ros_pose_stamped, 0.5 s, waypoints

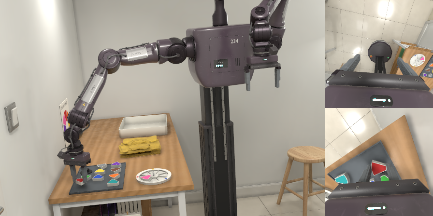R 178 -716 42, 0 0 -100, -53 -85 0, 43. L 372 54 403, 0 0 -100, 0 -100 0, 110. Base. Camera 1740 -552 678, -96 14 -22, 16 98 -8
right_pose: {position: {x: 0.1782, y: -0.7157, z: 0.0416}, orientation: {x: -0.962, y: 0.274, z: 0.001, w: 0.002}}
right_gripper: {position: 0.0431}
left_pose: {position: {x: 0.3718, y: 0.0541, z: 0.4025}, orientation: {x: -1.000, y: 0.000, z: 0.001, w: 0.001}}
left_gripper: {position: 0.1100}
base: {forward: 0.0000, left: 0.0000, turn_left: 0.000}

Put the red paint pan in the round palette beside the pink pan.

right_pose: {position: {x: 0.1772, y: -0.6794, z: 0.0708}, orientation: {x: -0.903, y: 0.429, z: 0.002, w: 0.002}}
right_gripper: {position: 0.0411}
left_pose: {position: {x: 0.3718, y: 0.0548, z: 0.4025}, orientation: {x: -1.000, y: 0.000, z: 0.001, w: 0.001}}
